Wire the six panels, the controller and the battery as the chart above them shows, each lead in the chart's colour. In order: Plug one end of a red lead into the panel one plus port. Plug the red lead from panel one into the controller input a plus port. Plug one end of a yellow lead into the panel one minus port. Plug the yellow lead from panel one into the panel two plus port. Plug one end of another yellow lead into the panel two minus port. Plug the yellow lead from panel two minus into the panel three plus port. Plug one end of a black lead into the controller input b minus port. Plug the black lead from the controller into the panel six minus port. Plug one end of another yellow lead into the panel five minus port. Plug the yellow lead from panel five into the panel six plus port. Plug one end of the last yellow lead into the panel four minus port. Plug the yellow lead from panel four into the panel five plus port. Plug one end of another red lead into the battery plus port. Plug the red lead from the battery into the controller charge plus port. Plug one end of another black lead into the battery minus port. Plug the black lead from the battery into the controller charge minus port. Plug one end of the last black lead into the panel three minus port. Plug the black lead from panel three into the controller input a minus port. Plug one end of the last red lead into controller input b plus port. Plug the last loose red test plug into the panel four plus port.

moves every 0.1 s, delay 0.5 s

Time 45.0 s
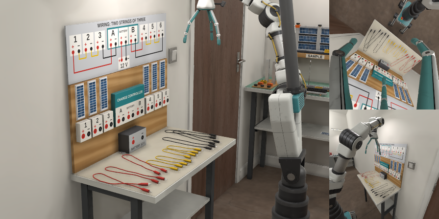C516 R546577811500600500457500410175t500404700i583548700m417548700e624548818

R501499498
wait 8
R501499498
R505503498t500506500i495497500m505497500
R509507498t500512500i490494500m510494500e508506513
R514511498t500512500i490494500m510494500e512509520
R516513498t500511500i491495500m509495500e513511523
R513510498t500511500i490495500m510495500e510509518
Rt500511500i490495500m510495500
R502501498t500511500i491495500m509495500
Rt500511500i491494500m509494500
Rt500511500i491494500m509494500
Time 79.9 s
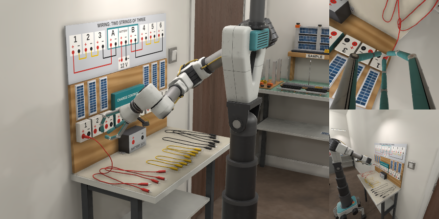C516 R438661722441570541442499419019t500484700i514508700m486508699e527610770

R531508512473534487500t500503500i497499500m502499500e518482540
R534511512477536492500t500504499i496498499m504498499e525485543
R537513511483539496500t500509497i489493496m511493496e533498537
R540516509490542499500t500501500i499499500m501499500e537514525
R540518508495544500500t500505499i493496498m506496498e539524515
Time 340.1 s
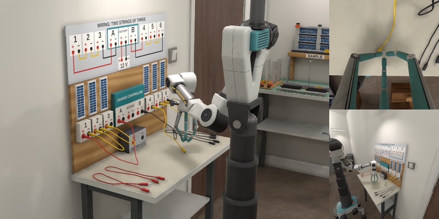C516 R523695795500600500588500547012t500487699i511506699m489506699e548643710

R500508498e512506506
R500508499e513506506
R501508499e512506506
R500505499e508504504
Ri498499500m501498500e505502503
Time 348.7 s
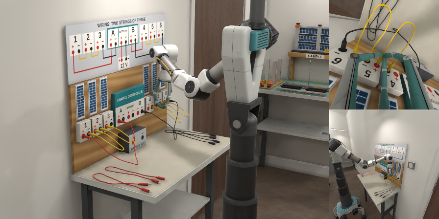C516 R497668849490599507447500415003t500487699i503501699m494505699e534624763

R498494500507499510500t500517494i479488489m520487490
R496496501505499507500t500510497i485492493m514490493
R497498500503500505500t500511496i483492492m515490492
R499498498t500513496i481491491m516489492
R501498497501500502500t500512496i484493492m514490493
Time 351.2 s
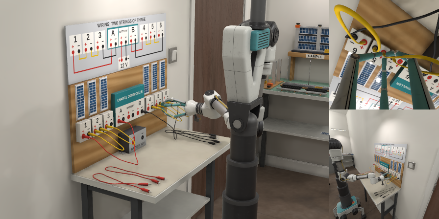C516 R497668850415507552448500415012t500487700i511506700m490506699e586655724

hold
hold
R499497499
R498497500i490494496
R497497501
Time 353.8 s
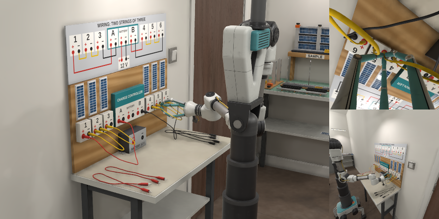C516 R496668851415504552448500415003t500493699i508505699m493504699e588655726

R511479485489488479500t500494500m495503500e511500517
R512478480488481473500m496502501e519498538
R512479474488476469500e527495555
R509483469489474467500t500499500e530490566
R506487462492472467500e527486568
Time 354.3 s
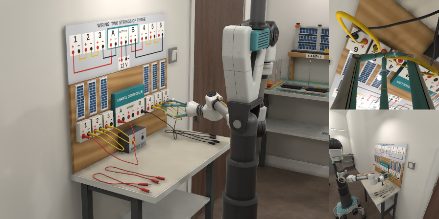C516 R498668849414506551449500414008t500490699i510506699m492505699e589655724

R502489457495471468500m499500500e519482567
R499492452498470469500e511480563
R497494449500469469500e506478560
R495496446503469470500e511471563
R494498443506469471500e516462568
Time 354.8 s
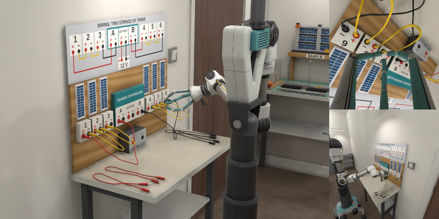C516 R502662839414546524473501404019t500484699i514508699m487508699e597654738

R493501441508470473500e514454571
R493504438510470474500e501451568
R492506436512470475500e485452560
R491507434513470477500t500502500i498499500m503499500e469457549
R492509433514469480500i497498499m503498499e459464537
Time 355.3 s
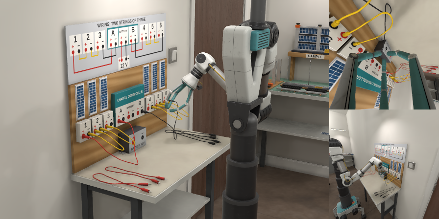C516 R504662817442581491517501401019t500484699i514508699m486508700e603646765

R492511431514469484500t500507498i490494497m510494497e454471527
R494513430510467490500t500499500i500499500m501500500e460472522
R495514428505466496500t500505499i493496498m507496498e465470520
R497515428501465498500t500499502i504502502m496503502e470479512
R497516428499464500500t500503499i495498499m504498499e470495499
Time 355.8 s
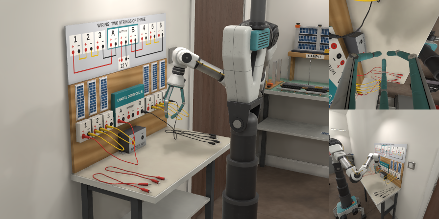C516 R503665791483598490558501419019t500484699i514508699m486508700e600626792

R495518428498464500500t500498501i504503502m496503502
R494518429499463500500
R494519431499463500500m496502501
R494519433499462500500
R494521436499461500500
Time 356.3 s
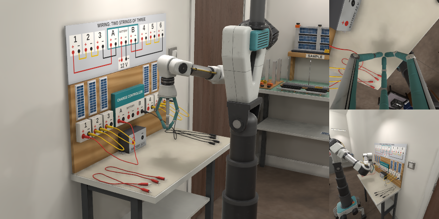C516 R501670763500600502590501456004t500490698i507504698m493504698e581615801

R494522440500461500500
R494521451500463501500e468496485
R496519462500468501500e472491492
R498517475499476500500e482491497
R499515484499485500500
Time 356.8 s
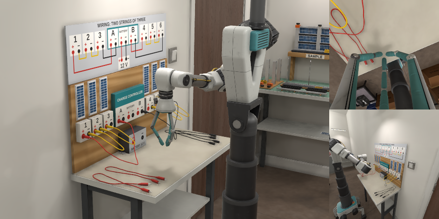C516 R499679733500600501600500509012t500488699i511506700m489506699e566620793

R500509492499492500500
hold
hold
hold
hold
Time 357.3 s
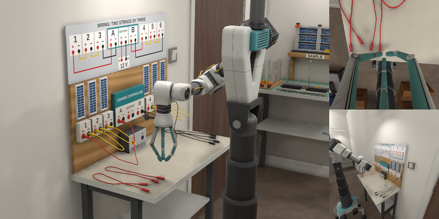C516 R496688713500600501582500557012t500488699i511507700m489506699e552620785

R497505499500494500500
R494512500501488500500
R491517501501484500500
R490518502500483500500
R490518502500483500500
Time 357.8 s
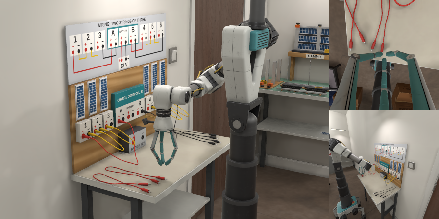C516 R496690711500600500578500563012t500488699i511507700m489506699e551619785

R491518501500483500500e491490502
R493518500500485500500e487486504
R494517500500488501500e486482505
R497515500e488485505
R499512500500497500500e491488503
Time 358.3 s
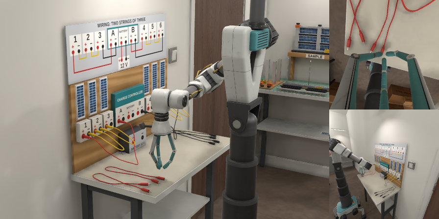C516 R494695712500600500567500574012t500488699i511507700m489506699e549618784

R501510499e494492502
R501509499e495493501
R500506499e497495501
Ri498498500m502499500e499497502
Ri496497500m500499500e498496502
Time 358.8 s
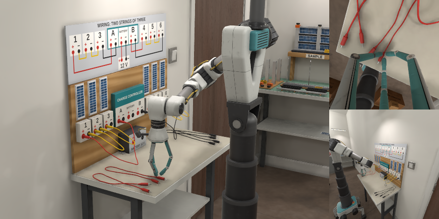C516 R490703713500600500550500586012t500488699i511507700m489506699e543613785

R501500499e496494502
Ri495497500e497494502
R501500498i495497500
Ri495497500
Rt500502499i498498499m502498499
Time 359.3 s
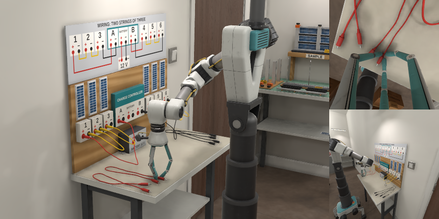C516 R490707713500600500550500587013t500487700i510507699m489507699e541610785

Rt500507498i494496497m508495497
Rt500510497i491494495m511493496
Rt500509497i490494495
hold
R501499499
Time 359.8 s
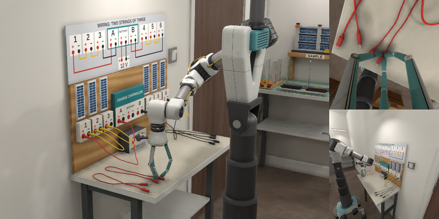C516 R490706713500600500550500587009t500487700i506504700m489507700e540608786

R501497499
R500495499
R500492499
R500488499
R500484499
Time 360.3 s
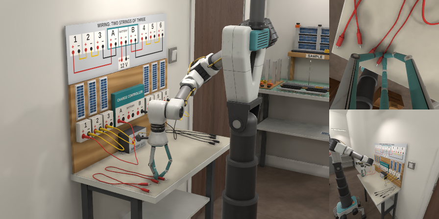C516 R491707713500600500550500587004t500488699i503503698m493506698e540609785

R501480502500502500500
R503477507500505500500
R506476514500511500500
R506475520500520500500
R505475525500530499500
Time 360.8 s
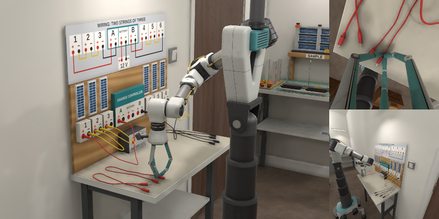C516 R491705713500600500550500587004t500488699i503503698m493506698e539608786

R503476529499538499500
R502478532499542499500
R500480533499544499500
R498483533499545499500
R497486533499545499500
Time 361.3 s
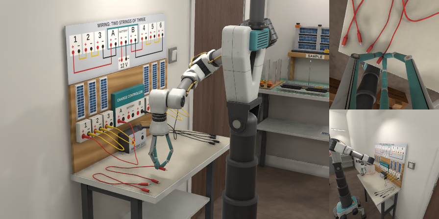C516 R492695717500600500560500580004t500488699i503503698m493506698e542604791

R496488533499545499500
R495490533498545500500
R495492532498546500500
R494494532499546501500
R493495532499545501500
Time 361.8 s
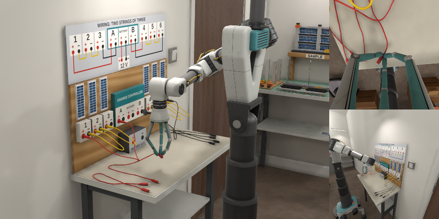C516 R492686731500600498595500532004t500488699i503503698m493506698e553602799

R492496532499545501500
R491498532499545501500
R491500531499545501500
R491501531499545502500
R490503530500546502500
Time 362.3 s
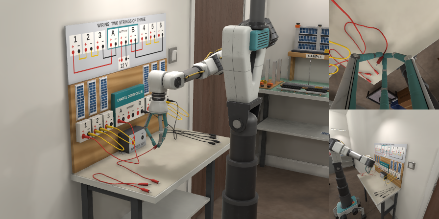C516 R490683745498600495594500465004t500488699i503503698m493506698e564602804

R489505530500546502500
R488507530500545502500
R486510529500545502500
R485514529501545502500
R483517527501542502500
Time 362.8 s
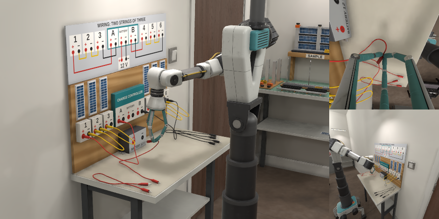C516 R486682760494600496551500414004t500488699i503503698m493506698e571604806

R482520524501536502500
R483521520501526501500
R485521515501515501500
R490516509
R494509504
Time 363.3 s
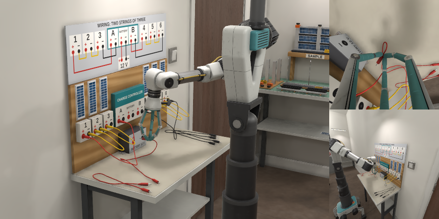C516 R480686773490599501486500401004t500488699i503503698m493506698e573608804

hold
hold
hold
hold
R501497499
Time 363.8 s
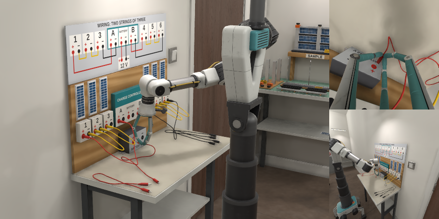C516 R473695782490599506451500413004t500488699i503503698m493506698e569613799

R501496499
hold
hold
hold
hold
hold
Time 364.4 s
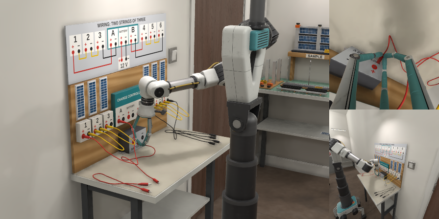C516 R473696783490599506452500413003t500488699i503503698m493506698e569613799

hold
R499499499501501502500
R497500499502502504500
R496501500
R496500501
R496500501
R496499502
R496499502
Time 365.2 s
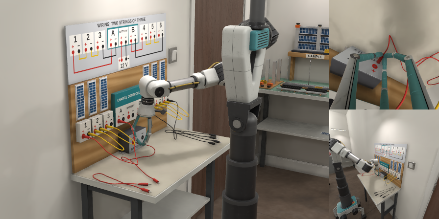C516 R472696783489599506451500413003t500488699i503503698m493506698e569613799

R496498501
hold
hold
hold
R499498500502500504500t500510497i490493496m509493496
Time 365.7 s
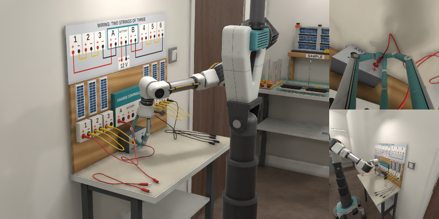C516 R470696784486599508450500413003t500488699i503503698m493506698e569614798

R498497500504500507500t500516494i483489492m516489492
R498497501506500510500t500517493i481487490m518488491
R497497501506500510500t500517493
R495497502504500508500
R494497502503500505500
R498498500t500512496i486490493m512491494
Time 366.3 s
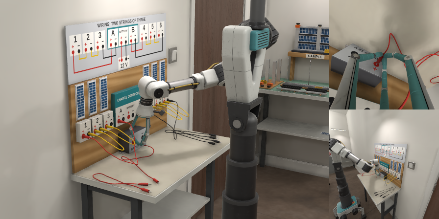C516 R470696785486599508450500413003t500488699i503503698m493506698e569614798

R500497499t500509497i490492495m508493496
R501497498502500503500t500506499i494495497m505495498
R501498498503500505500t500502500i502499500m499498500
R503499498505500509500t500499501i507503501m496501501
R504501497508500514500i508503501m495501501
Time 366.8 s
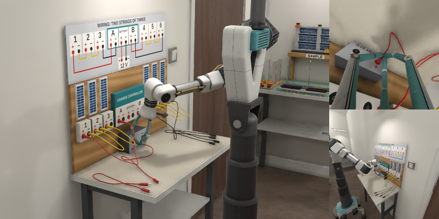C516 R469696785475596514450500413001t500490698i503503698m495505698e574616799

R506503497513500522500i508503501m496501501
R508505496517501528500i504501501
R509506494519501532500i500499500
R509506493519500533500i499499500e547527476
R509508494520500533500e540527472
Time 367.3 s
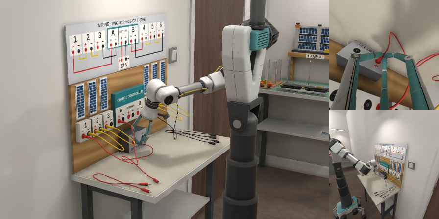C516 R469695785470594517450500414005t500488699i505504699m493505698e577617799

R508509494520500532500e530525471
R507509494517500528500
R505507494513499522500i499500500
R502504495508499514500
R500501498t500503500i497499500m502499500
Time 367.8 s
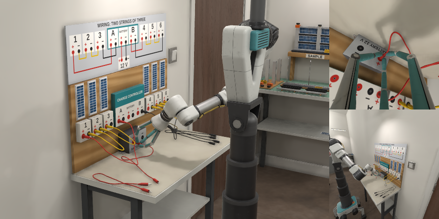C516 R469696786439570537448500415012t500488700i512507700m489506699e595626793

Rt500505500i496497500m504498500
Rt500505500i496497500
Rt500505500i496497500m504498500
Rt500504498i496497498m503497498
Rt500510496i487493494m512492495
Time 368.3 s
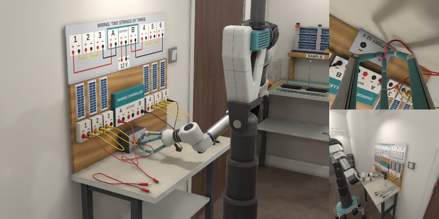C516 R471697785419533549448500415012t500488700i511506700m489506699e603635782

R499499499t500518492i478487489m521487490
Rt500519492i476486488m522486489
Rm522486490
R499499501
R498498502
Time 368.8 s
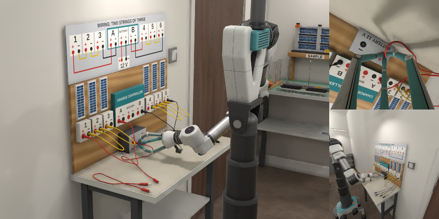C516 R470697785419531549448500414004t500492700i507504700m493505699e602635782

R497498503
R495498504
R493498506
R492498507
R491498508
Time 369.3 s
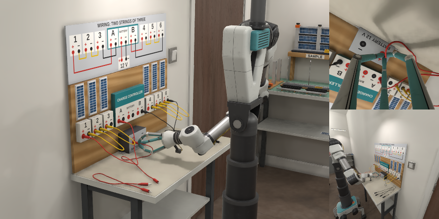C516 R470696785418530549448500414002t500494699i506504699m493505699e602635782

R490499510
R488499511
R487499512
R486499513
R485498514
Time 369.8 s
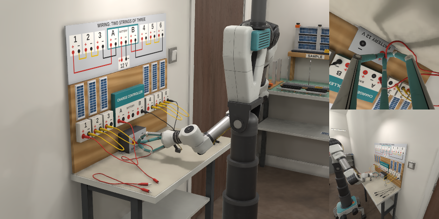C516 R470696786418531549449500414002t500494698i506505699m494505698e602635782

hold
R488499510
hold
hold
R493500504
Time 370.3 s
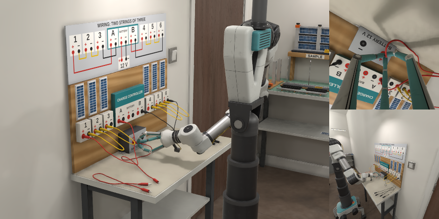C516 R468696787418531549449500414002t500495698i510503700m497506697e601635782

R498501499
R501501497
R502501497t500517494i474487488m518485492
R503501496t500510496i481491491m512489494
R504500496t500499500i494499497m499497499
R506499495t500491501i504504499m491502501
R508497493500500499500t500490501i506505499m490503501
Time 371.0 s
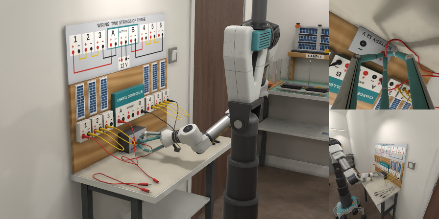C516 R469696787418531549449500414002t500495698i510503700m497506697e601635782

R512489491497498494500t500490501i507505500m491504501
R514481488493495488500t500496501i503502501m496502501
R518473481490487480500t500500501e521464536
R522469472489480475500t500502500e518450547
R523469464490474473500m501499500e509442551
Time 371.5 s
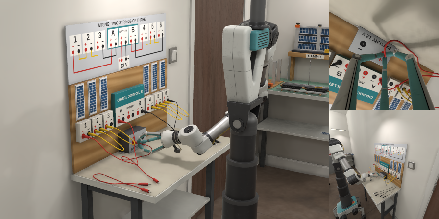C516 R469696786418531549448500414005t500491699i508504699m493505698e602635782

R522472459491471472500
R520475455493470472500
R518478452496470472500
R516482449499470472500
R515486448501469472500
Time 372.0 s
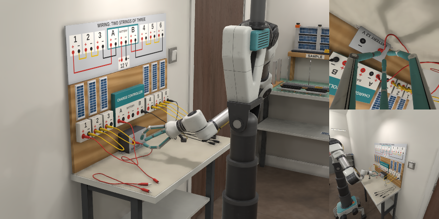C516 R476690780421551536459501409021t500483700i514508700m485509700e609625792

R513489447503468472500
R512491447506467472500
R510493447509467473500
R509495447511467475500t500503500i497498500m503499500
R509498448513466477500t500503499i496498499m504498499
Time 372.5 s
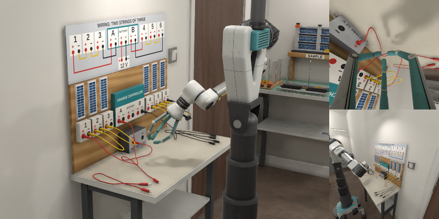C516 R486682759441581500501501400019t500484700i514508700m486508700e602605807

R509501449514465480500t500509497i489494496m511494496
R509503451511463487500t500502499i498499499m502499499
R510506452506460494500t500506498i493496497m507496497
R509509457502458498500t500496502i505502502m495503502
R508512461500457500500i504502502m496502502
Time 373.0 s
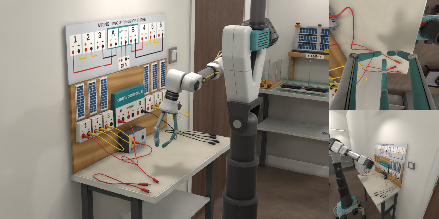C516 R493680736480597490547501412018t500485700i514508700m486508700e571600807

R504514467500457500500
R501515473500457500500
R497515480500457500500
R494514487500457500500
R491511494499460500500
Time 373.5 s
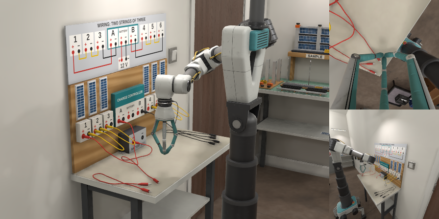C516 R498682716500600500587500451002t500492698i506504697m494504697e544599795

R489508499499466500500
R487503503500475500500
R487499505500484501500
R491498504
hold
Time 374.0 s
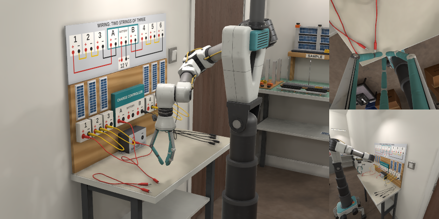C516 R498688706500600500599500514012t500487699i511506699m489506699e533598787

hold
R500499499
hold
hold
R493512500
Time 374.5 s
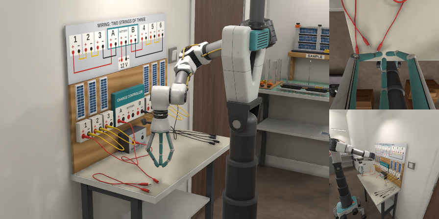C516 R493690707500600500588500548012t500487699i511506699m489506699e530593787

R487525501
R484535501
R487536501
R492528500
R497519500
R499512499
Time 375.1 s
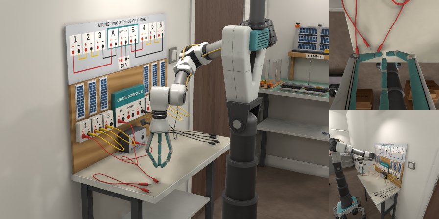C516 R492692707500600500588500548012t500487699i511506699m489506699e530593787

R500509499
R500506499
Ri498499500m502498500
R501500498i496498500m504497500
hold
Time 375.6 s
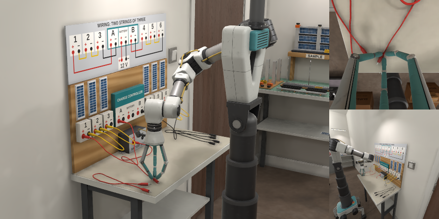C516 R487705708500600500588500548012t500487699i511506699m489506699e529599782

R500500499i496498500m504497500
Ri496498500m504496500
Ri496498500m504496500
Ri496497500m505496500
Rm506496499
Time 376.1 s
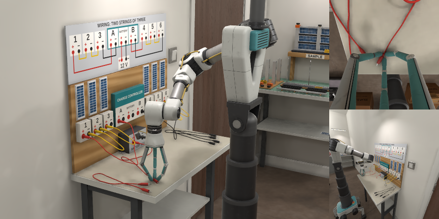C516 R487706708500600500588500548010t500486700i508505699m490507700e530600782

Ri500499500m506495499
Rt500502499i498498499m503497498
Rt500507498i492496497m507495497
R500500499t500510496i488493494m511493495
Rt500510497i489494495
